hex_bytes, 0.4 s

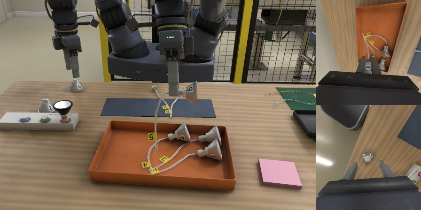R -275 378 922, 0 100 0, 49 0 -87, 66. L 36 294 600, 3 90 -43, 12 42 90, 16. Camera 450, 0 48 88, 100 0 0

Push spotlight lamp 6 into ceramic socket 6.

7F17F38E380080080065982983F924800800800FF8
